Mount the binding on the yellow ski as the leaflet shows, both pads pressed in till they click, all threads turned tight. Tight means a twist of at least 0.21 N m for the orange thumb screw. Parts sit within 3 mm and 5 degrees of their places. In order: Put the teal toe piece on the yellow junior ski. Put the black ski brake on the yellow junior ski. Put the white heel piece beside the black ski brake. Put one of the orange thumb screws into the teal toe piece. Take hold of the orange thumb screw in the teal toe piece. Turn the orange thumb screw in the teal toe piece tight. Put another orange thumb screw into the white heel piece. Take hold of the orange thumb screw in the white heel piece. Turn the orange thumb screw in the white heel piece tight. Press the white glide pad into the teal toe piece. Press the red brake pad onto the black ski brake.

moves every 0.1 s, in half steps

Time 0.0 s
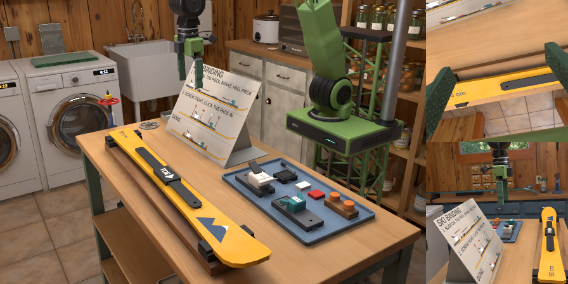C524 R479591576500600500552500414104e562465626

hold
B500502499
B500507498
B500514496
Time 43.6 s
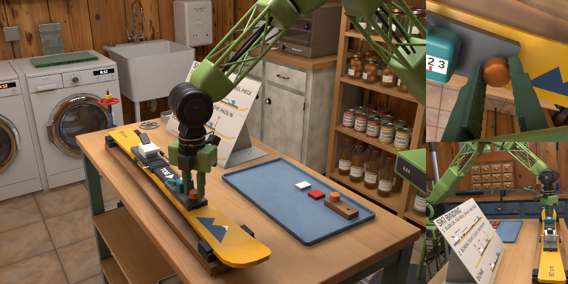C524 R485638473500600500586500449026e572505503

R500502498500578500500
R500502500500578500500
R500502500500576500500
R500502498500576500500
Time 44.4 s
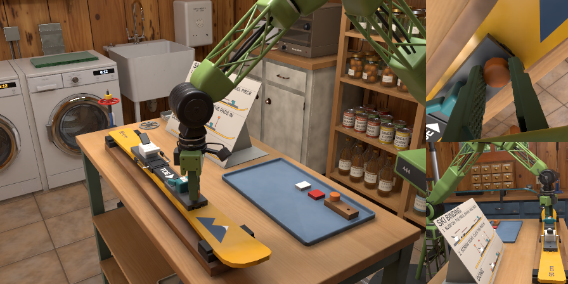C524 R485638473500600500486500401026e572505503

R500502500500576500500
R500502498500576500500
R500502498500576500500
R500502500500576500500
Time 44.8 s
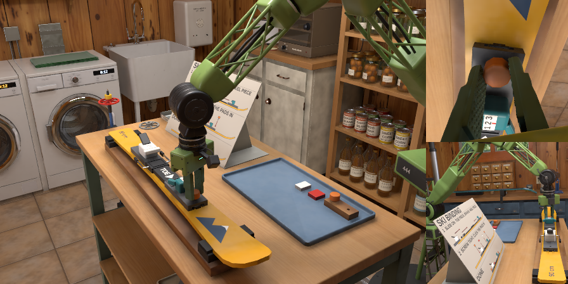C524 R485638473500600500439500420026e572505503

R500502500500576500500
R500502500500578500500
R500502500500578500500
R500502500500576500500
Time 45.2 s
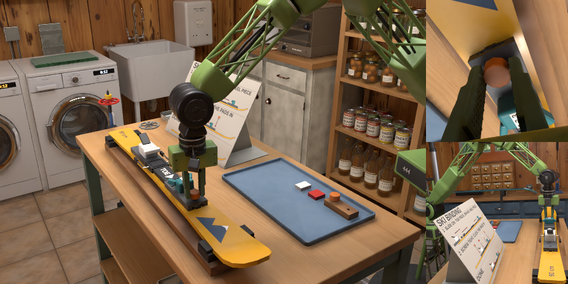C524 R484638473500600500405500468026e572505503

R500502500500576500500
R500502500500576500500
R500502500500576500500
R500502500500578500500
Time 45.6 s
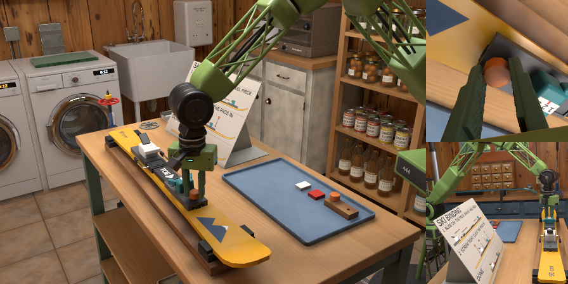C524 R484638473500600500405500532026e572505503

R500500500500578500500
R500500500500576500500
R500500500500576500500
R500500500500572500500
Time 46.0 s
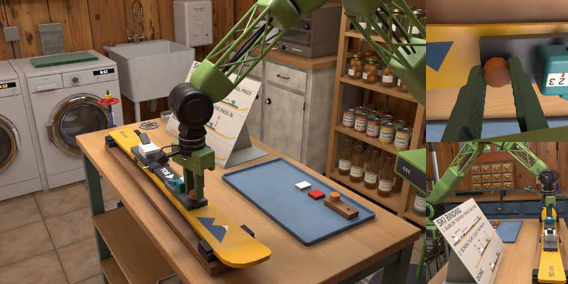C524 R484638473500600500439500579026e572505503

R500500500500544500500
hold
R500500500500502500500
hold
hold
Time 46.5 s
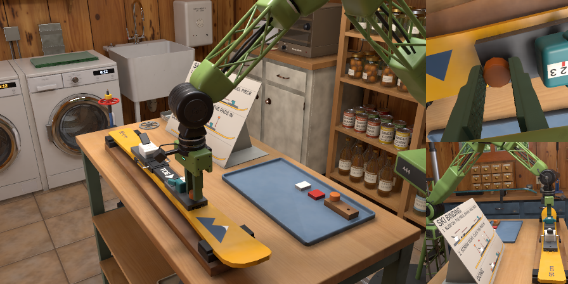C524 R484638473500600500449500586026e572505503

R500500500500500500510
R500500500500500500508
hold
hold
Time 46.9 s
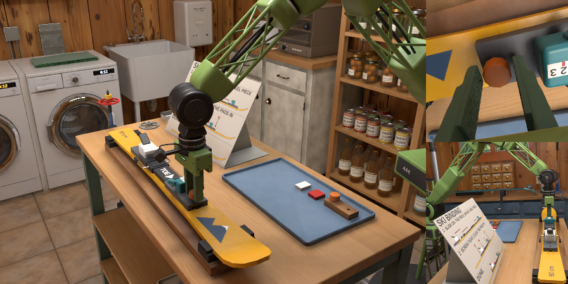C524 R484638473500600500449500586034e572505503

R500500500500494500500
R500500500500466500500
R500500500500438500500
R500500500500426500500
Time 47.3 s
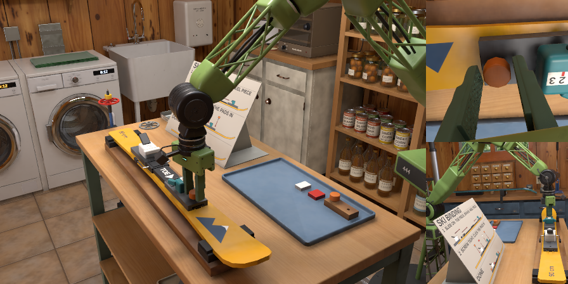C524 R484638473500600500430500571034e572505503

R500502500500422500500
R500502500500422500500
R500500500500422500500
R500498500500422500500
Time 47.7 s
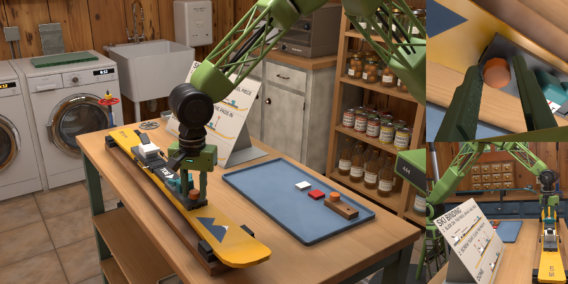C524 R484638473500600500404500527034e572505503

R500500500500422500500
R500500500500422500500
R500500500500422500500
R500500500500422498500
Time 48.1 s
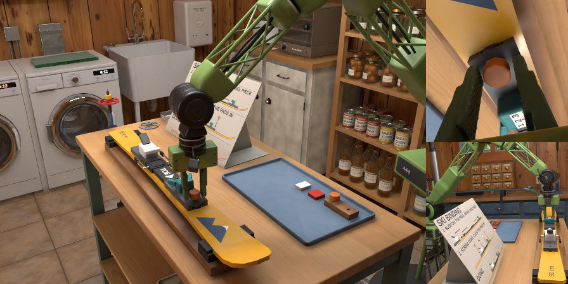C524 R484638473499600500405500468034e572505503

R500500500500422498500
R500500500500422500500
R500500500500422500500
R500500500500422500500
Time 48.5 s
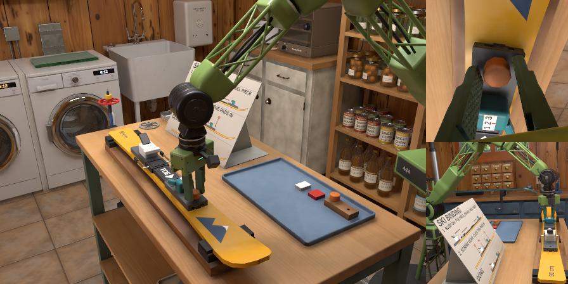C524 R485638473500600500440500420034e572505503

R500502500500424500500
R500500500500424500500
R500500498500422500500
R500500500500422500500
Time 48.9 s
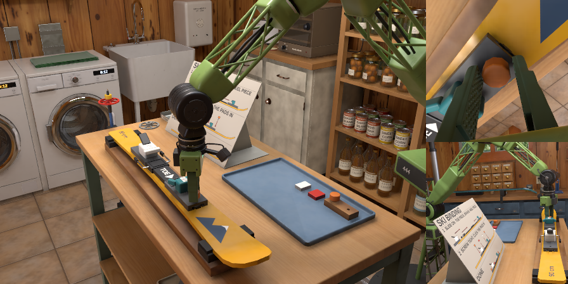C524 R484638473500600500495500400034e572505503

R500500500500422500500
R500500500500422500500
R500500500500422500500
R500500500500422500500
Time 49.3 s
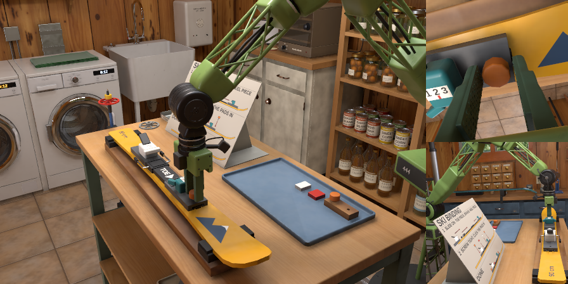C524 R484638473500600500552500414034e572505503

R500500500500422500500
R500500500500422500500
R500500500500422500500
R500502500500422500500
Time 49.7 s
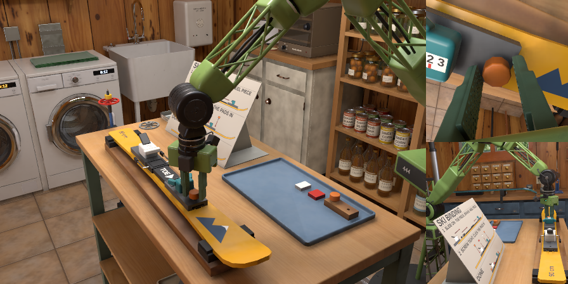C524 R484638473500600500594500466034e572505503

R500500500500422500500
R500500500500422500500
R500500500500424500500
R500498500500424500500
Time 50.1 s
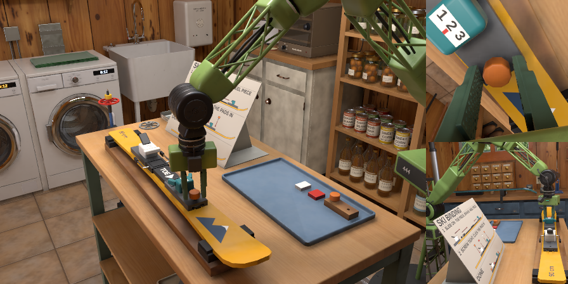C524 R484638473500600500597500524034e572505503

R500500500500422500500
R500500500500422500500
R500500500500428500500
R500500500500454500500
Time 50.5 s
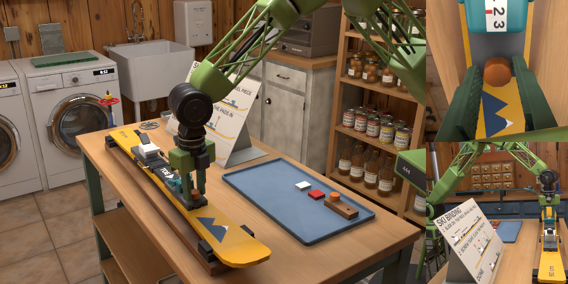C524 R484638473500600500568500573034e572505503

hold
hold
hold
R500500500500500500484
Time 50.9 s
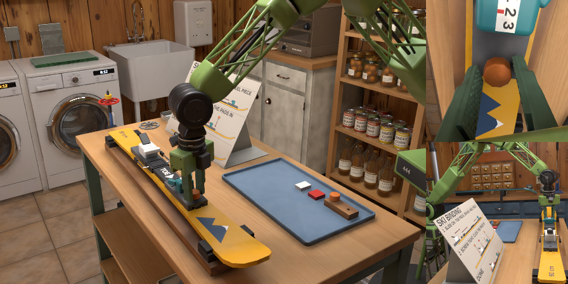C524 R484638473500600500563500578034e572505503

hold
hold
hold
R500500500500518500500
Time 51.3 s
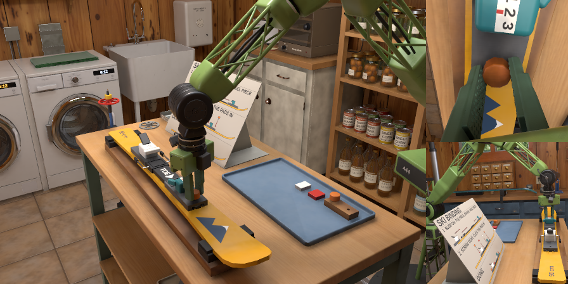C524 R485638473500600500564500577026e572505503

R500500500500550500500
R500500500500572500500
R500500500500578500500
R500500500500578500500
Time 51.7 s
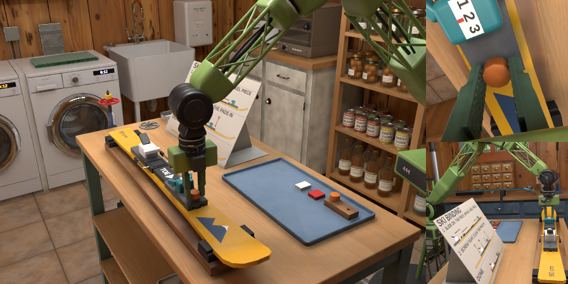C524 R485638473500600500591500541026e572505503

R500500500500578500500
R500500500500578500500
R500500500500578500500
R500500500500578500500
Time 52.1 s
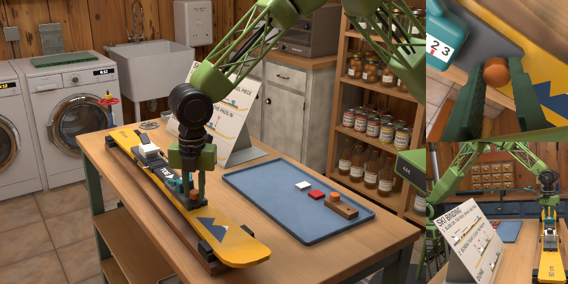C524 R484638473500600500598500482026e572505503

R500500500500578500500
R500500500500578500500
R500500500500578500500
R500500500500578500500
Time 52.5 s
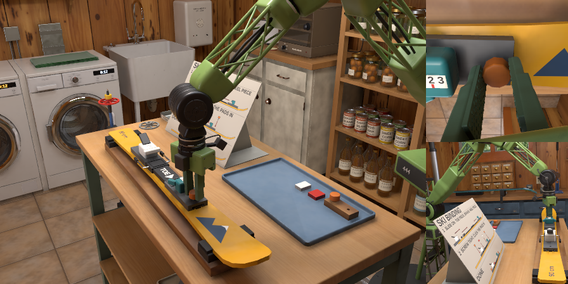C524 R484638473500600500571500430026e572505503

R500500500500578500500
R500500500500578500500
R500500500500578500500
R500500500500578500500
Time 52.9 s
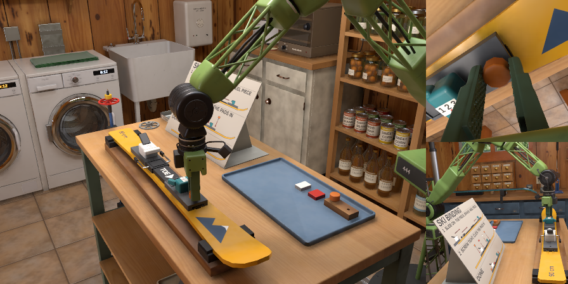C524 R484638473500600500512500401026e572505503

R500500500500578500500
R500500500500578500500
R500500500500578500500
R500500498500578500500
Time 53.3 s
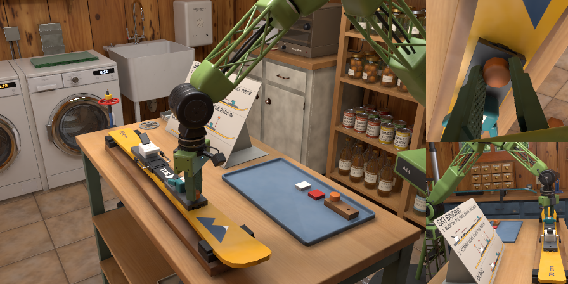C524 R484638473500600500454500411026e572505503

R500500498500578500500
R500500500500578500500
R500500500500578500500
R500500498500578500500
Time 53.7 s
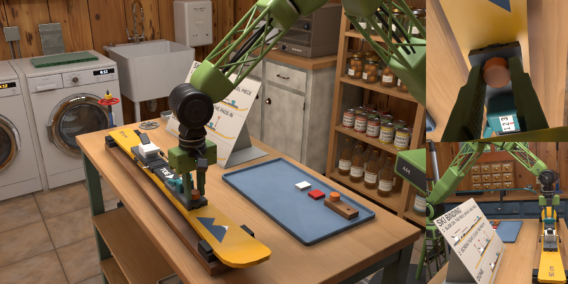C524 R484638473500600500416500446026e572505503

R500500498500578500500
R500500498500578500500
R500500498500578500500
R500500498500576500500
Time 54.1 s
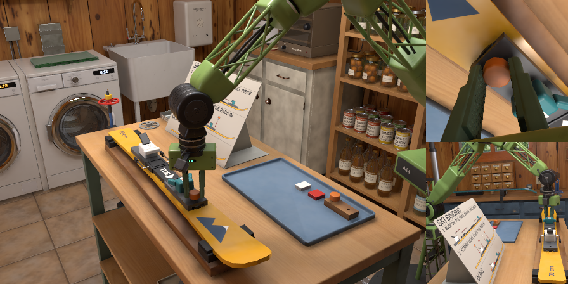C524 R484638473500600500400500502026e572505503

R500498498500576500500
R500498498500578500500
R500498498500578500500
R500498498500578500500
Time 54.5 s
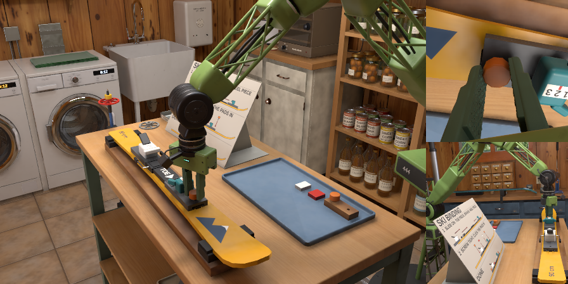C524 R485638473500600500423500563026e572505503

R500498498498578500500
R500498498498560500500
R500498498500528500500
R500498498500508500500
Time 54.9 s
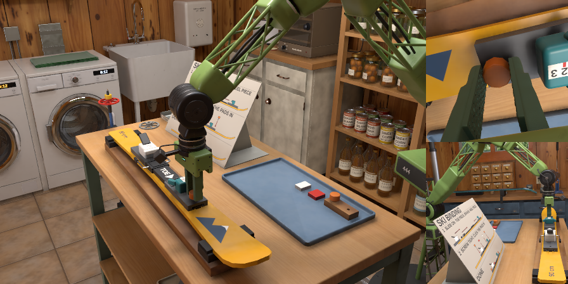C524 R485638473500600500449500586026e572505503

hold
hold
R500498498500498500510
R500498498500498500508
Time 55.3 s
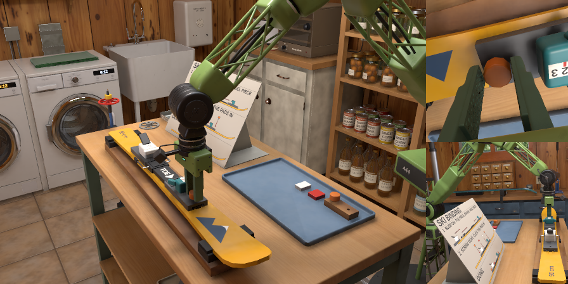C524 R485638473500600500449500586035e572505502

R500500500
hold
R500500500500482500500
R500500500500450500500
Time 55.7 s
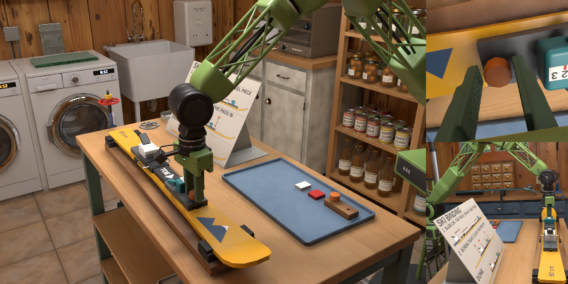C524 R485638473500600500440500580034e572505502

R500500500500430500500
R500500500500424500500
R500500500500422500500
R500500500500422500500
